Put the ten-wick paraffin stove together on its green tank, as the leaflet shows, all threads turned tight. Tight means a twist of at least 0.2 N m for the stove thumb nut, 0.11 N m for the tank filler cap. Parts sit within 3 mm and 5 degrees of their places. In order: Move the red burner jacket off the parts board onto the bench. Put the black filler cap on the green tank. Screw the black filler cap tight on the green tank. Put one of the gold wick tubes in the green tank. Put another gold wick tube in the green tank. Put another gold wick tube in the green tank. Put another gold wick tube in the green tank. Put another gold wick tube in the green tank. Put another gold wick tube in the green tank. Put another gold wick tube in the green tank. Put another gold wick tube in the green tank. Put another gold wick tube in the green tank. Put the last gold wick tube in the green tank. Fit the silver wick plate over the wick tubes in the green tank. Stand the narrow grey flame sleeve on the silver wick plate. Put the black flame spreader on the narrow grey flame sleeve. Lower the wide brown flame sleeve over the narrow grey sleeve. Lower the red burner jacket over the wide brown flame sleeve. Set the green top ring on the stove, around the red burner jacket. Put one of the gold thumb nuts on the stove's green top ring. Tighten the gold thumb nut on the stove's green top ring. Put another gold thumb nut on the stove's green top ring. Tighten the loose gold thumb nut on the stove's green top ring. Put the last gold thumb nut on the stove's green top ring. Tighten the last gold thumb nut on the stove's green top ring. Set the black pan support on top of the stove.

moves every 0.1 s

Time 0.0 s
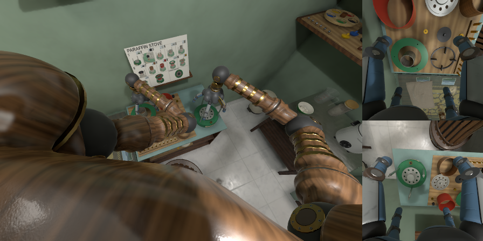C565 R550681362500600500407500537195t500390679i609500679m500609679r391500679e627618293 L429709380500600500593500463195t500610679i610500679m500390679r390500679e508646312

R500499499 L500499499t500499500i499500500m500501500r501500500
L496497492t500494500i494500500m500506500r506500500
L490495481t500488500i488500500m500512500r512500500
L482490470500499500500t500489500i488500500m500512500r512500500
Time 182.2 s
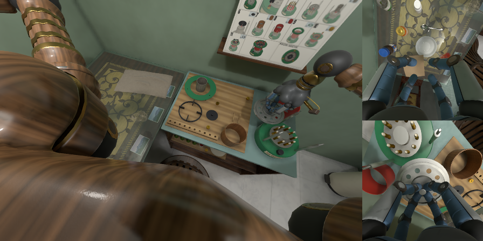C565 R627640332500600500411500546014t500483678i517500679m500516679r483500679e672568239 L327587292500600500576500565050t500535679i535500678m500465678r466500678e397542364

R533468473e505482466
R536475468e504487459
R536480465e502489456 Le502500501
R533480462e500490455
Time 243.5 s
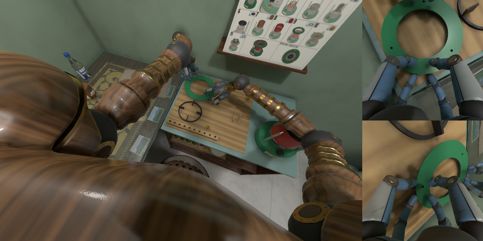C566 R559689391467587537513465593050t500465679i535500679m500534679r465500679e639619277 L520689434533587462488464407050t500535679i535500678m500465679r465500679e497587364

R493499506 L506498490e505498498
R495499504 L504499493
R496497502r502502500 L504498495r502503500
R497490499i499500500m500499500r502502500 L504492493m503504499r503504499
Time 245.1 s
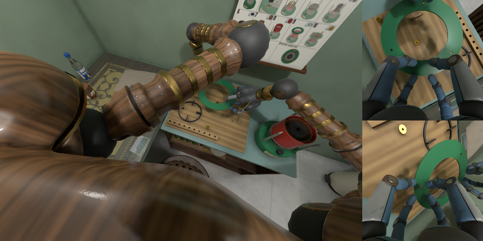C565 R580656351467587537512465593045t500463679i528500676m500528676r465498678e661606242 L542655393533588465489467406051t500535679i535500678m500465679r464499680e543553327

R517477465 L526478458
R523477470e510485463 L530477462e514481468
R528476475e509482464 L536476468r509508496e511480471
R532475483 L541476475e508484476
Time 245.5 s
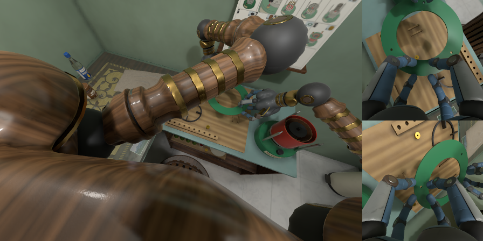C565 R593646338467587537512465593045t500463679i528500676m500528676r464497678e666600224 L555645380532588464489466407051t500535679i535500678m501465679r465500679e550543312

R535475490 L543476482498500499500r509508497e506487480
R536476495 L543477487e504491486
R533478497 L541479489498500498500e502492490
R525483499 L533484491m505507498
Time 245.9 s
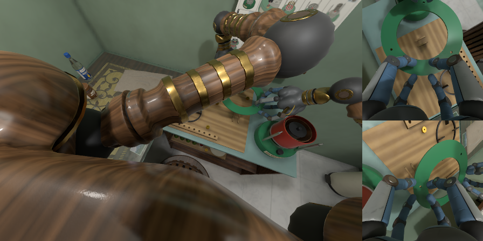C565 R608637335467587537512465593045t500463679i528500676m500528676r464497678e667592213 L570637376532588464489466407050t500535679i535500678m501466678r465501679e551538304

R515489500i498500500m500499500r508503498 L523490492
R505495501t500507497m500498499r509503497 L513495493
R498497502 Lm504506498
Lr508507497
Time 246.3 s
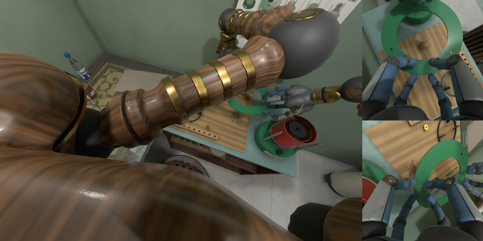C565 R613635334467587536512466593043t500463679i526500676m500526675r464497678e668591211 L575634376533587464489466407050t500535679i535500678m501466679r465501679e552537302

Ri501500500m500501501r508503497
Lm504506499
Lr508506497
Ri499500500m500499500
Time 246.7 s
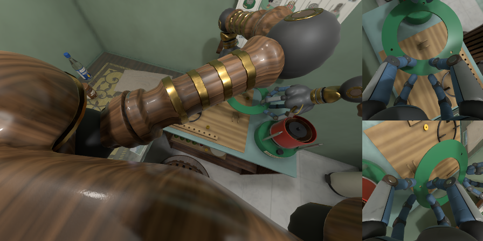C565 R613635334467587536512466593044t500463679i527500676m500527676r464497678e668591211 L575634376533587464489466407050t500535679i535500678m501466679r465501679e552537302

Lm504505498
R495499503i498500499m500498499r510504496 L503500495
R493499506501499501500 L501500497m503505498 B499500498
R491498510501498501500i500501500r509503497 L497499501498499499500 B498500495
R488498514502498500500i501500500m500501500r508503497 L493499504498498499500 B496500491
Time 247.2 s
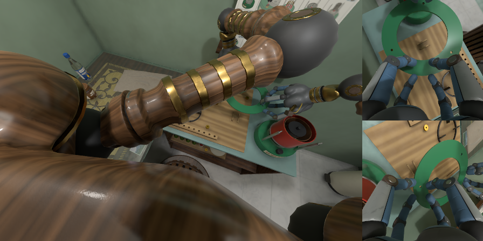C565 R612635336466587535510466593042t500464679i525500675m500526675r464497678e668590213 L574634377533587464490465407050t500535679i535500678m500465679r465500679e551537303

R485498518502497500500t500506499i502500501m500502501r507503498 L490499507499497498500 B495499487
R483498521502497501500 L486499509499497498500m504505498e494500515 B494499484
R482498523501497501500 L484499511499496499500 B493500481
R480499525501496501500t500507497i499500500m500499500r509504497 L483500513499496499500 B492500480
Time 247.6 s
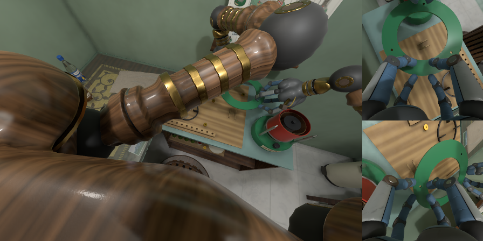C565 R608635342465587534507466594044t500463679i527500676m500527676r464496679e668590222 L568634382535587466494466406050t500535679i535500678m500466679r465500679e550537308

R479498526502496501500t500506498i501500501m500501501r506504498e498500532 L481500514499496499500 B492499479
R478499526502496501500t500505498i503500501m500503501r505504498 L481499513499496499500r509506496 B492499479
R479499524502496501500t500504498i504500501m500504501r503504499 L482499512499496499500 B492500480
R480498522502497501500t500503499i504500501m500504501 L483500510499496499500e492502517 B493500482
